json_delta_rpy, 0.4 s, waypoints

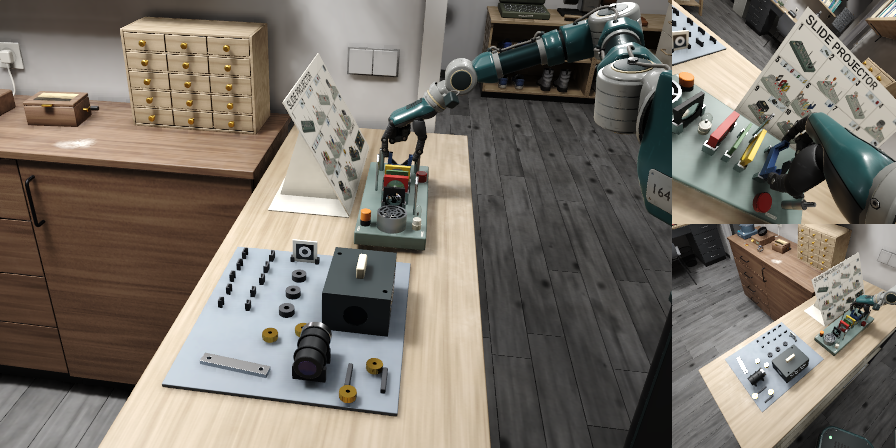R 212 -644 117, 7 -2 -100, 87 -49 7, 34, tips 15 13 124, 15 79 125, 6 45 63, -10 42 56, -22 42 51. Base. Camera 865 575 695, -33 -81 -49, -93 36 2

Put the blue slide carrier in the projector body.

{"arm": {"position": {"x": 2.9, "y": -1.8, "z": -4.3}, "rotation": {"roll": 1.8, "pitch": 3.3, "yaw": 0.1}, "grip": 0.19, "thumb": {"thumb_x": 1.0, "thumb_y": 14.9, "thumb_z": -1.8}, "index": {"index_x": 1.6, "index_y": -15.2, "index_z": -2.0}, "middle": {"middle_x": 0.2, "middle_y": -1.0, "middle_z": 1.2}, "ring": {"ring_x": -0.1, "ring_y": -0.3, "ring_z": 0.1}, "little": {"little_x": 0.4, "little_y": -0.5, "little_z": 0.3}}, "base": {"forward": -0.1, "left": 0.0, "turn_left": 0.0}}
